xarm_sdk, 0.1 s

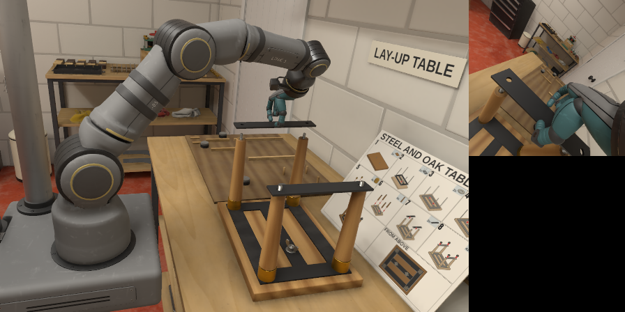R 498 233 278, -6 -1 -100, 0 100 -1, 19, tips 14 16 92, 14 60 92, 5 38 53. Base. Camera 124 -592 571, 29 87 -40, 96 -28 9
arm.set_servo_cartesian([498.2, 233.2, 277.6, -179.2, -3.6, 179.9])
arm.set_gripper_position(205)
arm.move_thumb(13.9, 16.4, 91.7)
arm.move_index(13.7, 59.5, 92.3)
arm.move_middle(5.4, 37.5, 52.9)
base.move(0.0, 0.0, 0.0)

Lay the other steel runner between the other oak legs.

arm.set_servo_cartesian([497.8, 232.9, 272.0, -179.2, -3.5, 179.9])
arm.set_gripper_position(47)
arm.move_thumb(14.8, 35.4, 82.7)
arm.move_index(18.0, 40.3, 82.3)
arm.move_middle(5.4, 37.1, 53.2)
base.move(0.1, 0.0, 0.0)
